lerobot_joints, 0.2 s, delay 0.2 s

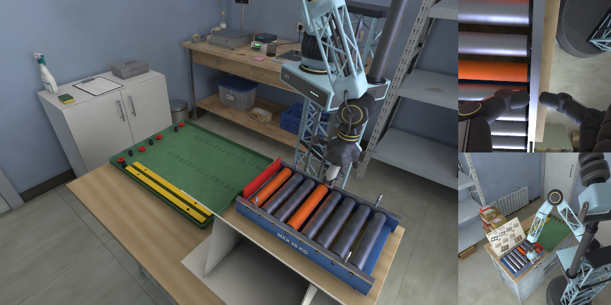R joints -30 44 40 128 -62 30 -88, 277 448 90, 0 0 -100, -89 -46 0, 13, tips 0 -20 158, 30 123 158, 0 17 160, -30 121 159. Torso joints 626. Base. Camera 860 931 715, -30 -74 -60, -93 38 0
{"j1.pos": -30.0, "j2.pos": 43.7, "j3.pos": 40.2, "j4.pos": 128.1, "j5.pos": -61.8, "j6.pos": 30.4, "j7.pos": -87.9, "grip.pos": 9, "thumb_x.pos": 0.0, "thumb_y.pos": -19.5, "thumb_z.pos": 158.0, "index_x.pos": 30.3, "index_y.pos": 122.9, "index_z.pos": 158.5, "middle_x.pos": 0.0, "middle_y.pos": 17.0, "middle_z.pos": 159.8, "ring_x.pos": -30.3, "ring_y.pos": 121.5, "ring_z.pos": 159.3, "t1.pos": 625.8, "forward.pos": 0.0, "left.pos": 0.0, "turn_left.pos": 0.0}

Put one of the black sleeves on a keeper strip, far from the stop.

{"j1.pos": -18.8, "j2.pos": 36.4, "j3.pos": 50.5, "j4.pos": 128.5, "j5.pos": -49.4, "j6.pos": 37.5, "j7.pos": -98.9, "grip.pos": 14, "thumb_x.pos": 0.0, "thumb_y.pos": -23.5, "thumb_z.pos": 158.0, "index_x.pos": 30.3, "index_y.pos": 123.9, "index_z.pos": 157.2, "middle_x.pos": 0.0, "middle_y.pos": 21.6, "middle_z.pos": 159.8, "ring_x.pos": -30.3, "ring_y.pos": 124.8, "ring_z.pos": 157.6, "t1.pos": 625.8, "forward.pos": -0.1, "left.pos": 0.0, "turn_left.pos": 0.0}
